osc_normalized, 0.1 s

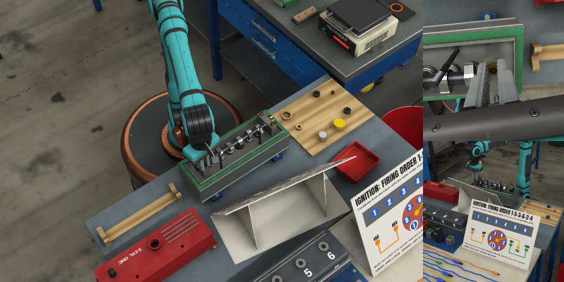R 535 -221 165, 0 0 -100, 9 -100 0, 12. Camera 1324 -680 1553, -49 31 -81, 61 79 -7

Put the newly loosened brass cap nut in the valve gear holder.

[0.000, 0.000, 0.000, 0.000, 0.000, 0.273, 1.00]
